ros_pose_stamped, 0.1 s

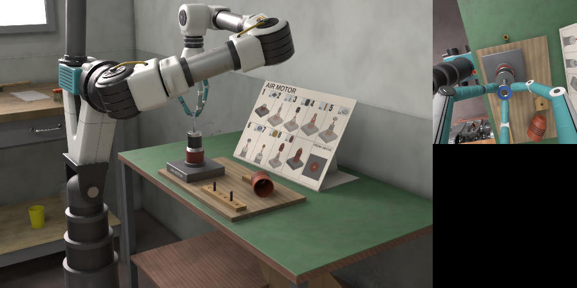R 369 -8 1039, 0 1 -100, 74 -67 -1, 23, tips 0 -18 198, 15 9 198, -16 9 198. Camera -433 -1378 1424, 52 80 -30, 84 -54 0
pose: {position: {x: 0.3686, y: -0.0080, z: 1.0388}, orientation: {x: -0.914, y: -0.405, z: 0.000, w: 0.004}}
gripper: {position: 0.0233}
thumb: {thumb_x: 0.0000, thumb_y: -0.0182, thumb_z: 0.1979}
index: {index_x: 0.0153, index_y: 0.0087, index_z: 0.1981}
middle: {middle_x: -0.0159, middle_y: 0.0092, middle_z: 0.1981}

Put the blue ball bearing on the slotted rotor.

pose: {position: {x: 0.3693, y: -0.0075, z: 1.0279}, orientation: {x: -0.914, y: -0.405, z: 0.000, w: 0.009}}
gripper: {position: 0.0086}
thumb: {thumb_x: 0.0000, thumb_y: -0.0014, thumb_z: 0.1928}
index: {index_x: -0.0067, index_y: -0.0042, index_z: 0.1889}
middle: {middle_x: 0.0063, middle_y: -0.0047, middle_z: 0.1889}
